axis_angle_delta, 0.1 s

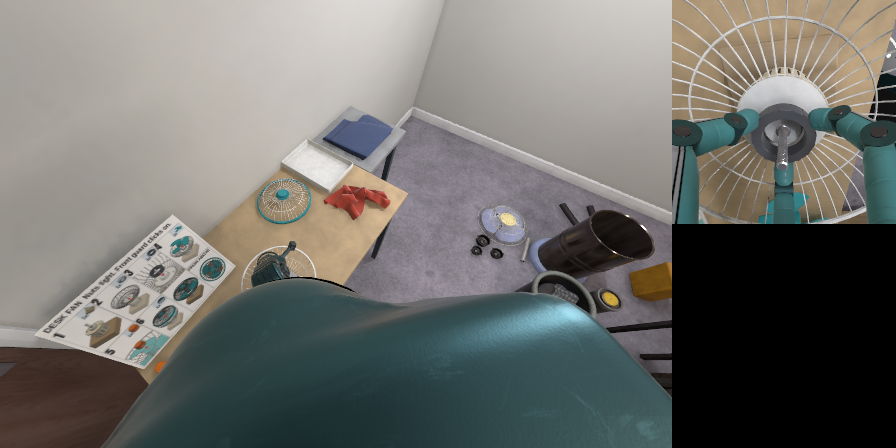R 371 40 143, 0 1 -100, -100 3 0, 49, tips 0 -33 152, 28 16 152, -29 17 152. Base. Camera 89 -29 920, 44 -21 -87, -44 -90 0

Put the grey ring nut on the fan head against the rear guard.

position: 0.0 0.0 -0.7; rotation: -0.15 -0.99 -0.06 0.1; gripper: 3.4; thumb: 0.0 2.5 -1.0; index: -3.1 -1.9 -1.7; middle: 3.0 -1.9 -1.6
base: 0.0 0.0 0.0
